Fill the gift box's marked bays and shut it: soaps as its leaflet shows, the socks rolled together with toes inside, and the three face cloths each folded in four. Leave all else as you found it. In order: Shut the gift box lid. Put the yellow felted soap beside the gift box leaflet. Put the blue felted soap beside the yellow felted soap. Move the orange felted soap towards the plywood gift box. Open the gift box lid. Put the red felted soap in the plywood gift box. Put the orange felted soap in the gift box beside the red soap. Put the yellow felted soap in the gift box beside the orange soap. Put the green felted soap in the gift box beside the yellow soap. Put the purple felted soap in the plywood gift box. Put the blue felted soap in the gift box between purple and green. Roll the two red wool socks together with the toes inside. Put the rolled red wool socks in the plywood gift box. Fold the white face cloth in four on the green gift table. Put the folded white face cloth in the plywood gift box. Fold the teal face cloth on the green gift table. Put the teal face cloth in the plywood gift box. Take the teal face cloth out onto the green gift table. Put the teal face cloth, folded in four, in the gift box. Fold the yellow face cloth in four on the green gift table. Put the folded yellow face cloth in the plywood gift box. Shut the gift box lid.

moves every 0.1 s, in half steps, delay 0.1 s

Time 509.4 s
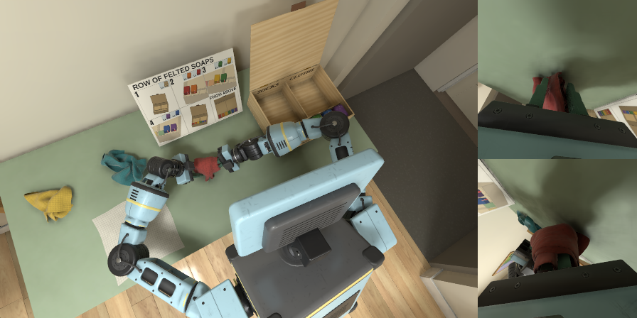C571 R493747322414545475551572454004e608687346 L488754320559579517472500596036e437716236

R499496503 L457448481
R500492504501500502500 L457446481
R500484506502502504500 L457448481
R501476508502502504500 L457448481
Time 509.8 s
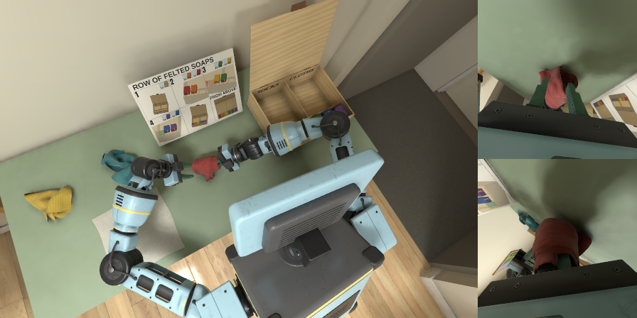C571 R493745323414544475551573454004e608686346 L477741315559579517472500596036e434711231

R501470513502502504500 L459448480
R502462514504502505500 L459448480
R503456516505504507500 L467460483
R503450518505504507500 L480474489
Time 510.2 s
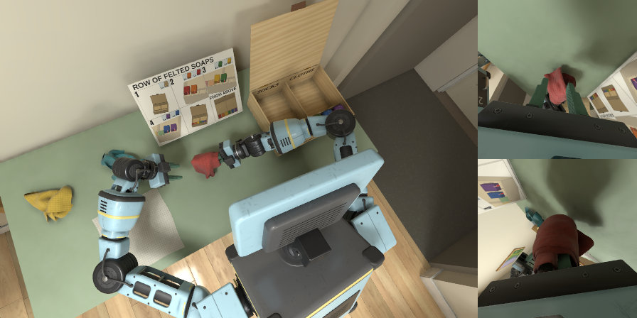C571 R493738325412542478547576455004e611683346 L468730311559579517472500596036e432706227

R506444519506504508500 L490486496
R505446517504504509500
R503466512502502506500
hold
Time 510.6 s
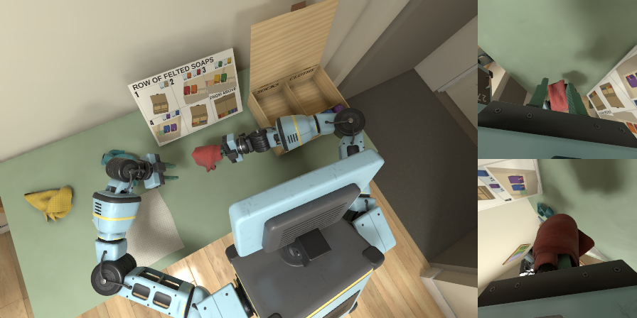C571 R494727329409537482541580457004e616680346 L466728310559579517472500596036e431704227

L500502500
hold
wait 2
R499500498
hold
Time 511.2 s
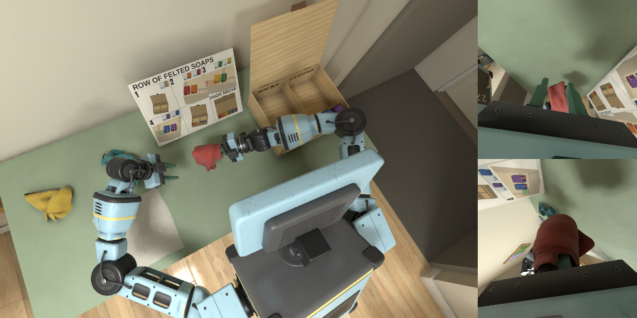C571 R494726329409537482541580457004e616678346 L466728310559579517472500596036e431704227

hold
hold
hold
hold
